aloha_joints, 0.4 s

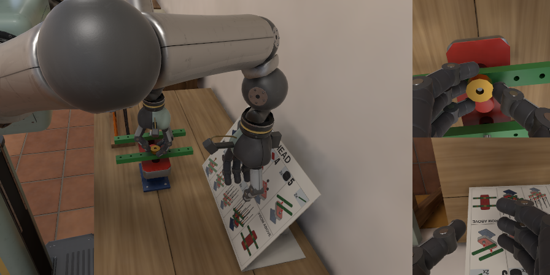R joints 134 52 -134 105 -76 23 46, 505 -357 288, -1 1 -100, 0 100 1, 34, tips 0 -26 145, 23 25 147, 0 26 147, -23 25 147. L joints 132 -12 -132 118 -29 17 -159, 367 -39 167, -1 1 -100, -98 20 1, 24, tips 0 20 144, 23 -11 145, 0 -21 147, -23 -13 145. Torso joints 740. Base. Camera 259 -762 746, 28 76 -59, 95 -30 8
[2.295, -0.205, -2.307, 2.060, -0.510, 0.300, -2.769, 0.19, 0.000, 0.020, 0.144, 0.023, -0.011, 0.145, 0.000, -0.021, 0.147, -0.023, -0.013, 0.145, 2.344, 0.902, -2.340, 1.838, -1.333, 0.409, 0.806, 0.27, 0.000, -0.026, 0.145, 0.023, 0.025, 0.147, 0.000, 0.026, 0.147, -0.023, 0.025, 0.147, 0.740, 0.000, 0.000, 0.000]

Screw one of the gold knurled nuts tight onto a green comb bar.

[2.261, -0.179, -2.279, 2.052, -0.567, 0.291, -2.733, 0.17, 0.000, 0.021, 0.144, 0.023, -0.012, 0.145, 0.000, -0.023, 0.147, -0.023, -0.013, 0.144, 2.343, 0.902, -2.341, 1.837, -1.331, 0.408, 0.806, 0.27, 0.000, -0.026, 0.145, 0.023, 0.026, 0.147, 0.000, 0.026, 0.147, -0.023, 0.024, 0.147, 0.741, 0.000, 0.000, 0.000]
